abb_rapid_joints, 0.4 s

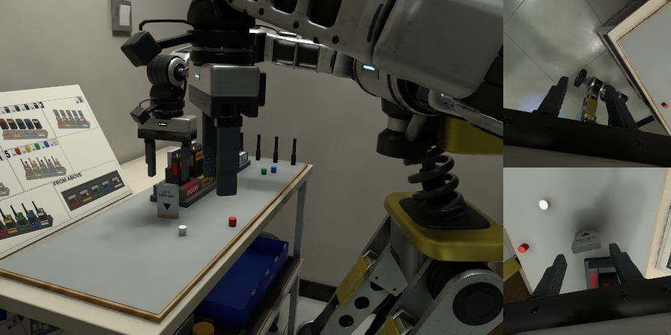R joints 98 20 -106 82 -81 78 -18, 491 -68 913, 0 0 -100, 98 -20 0, 63. L joints 101 77 -82 118 -78 105 62, 350 335 1039, 0 0 -100, 33 -94 0, 54. Torso joints 393. Base. Camera 312 781 1180, 1 -96 -28, -100 -2 4
T_ROB_R: MoveAbsJ [97.5,19.6,-105.9,82.2,-81.1,77.8,-17.9], vmax, fine, tool0;
T_ROB_R: g_MoveTo 63.2;
T_ROB_L: MoveAbsJ [101.2,77.2,-81.8,118.0,-78.5,105.5,61.9], vmax, fine, tool0;
T_ROB_L: g_MoveTo 54.2;
Set_torso [393.4];
Set_base [0.0,0.0,0.0];

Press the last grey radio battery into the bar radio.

T_ROB_R: MoveAbsJ [95.7,19.5,-106.7,81.9,-82.5,76.1,-18.4], vmax, fine, tool0;
T_ROB_L: MoveAbsJ [101.2,77.2,-81.8,117.9,-78.5,105.4,61.9], vmax, fine, tool0;
